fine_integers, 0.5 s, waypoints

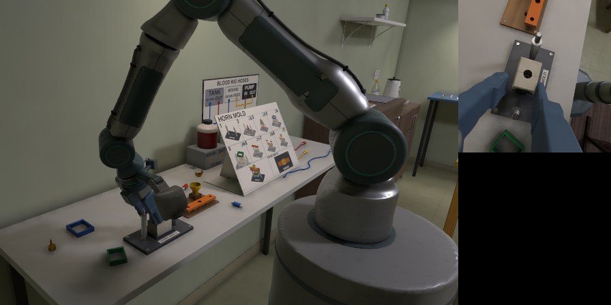R 452 224 71, 9 -43 -90, -97 -23 1, 41. Base. Camera -284 595 542, 73 -60 -33, -62 -78 5
45156,22420,7120,22072,-17453,5009,4123,0,0,0

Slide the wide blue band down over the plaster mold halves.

47007,25720,13681,20613,-20088,4913,4523,4,19,4
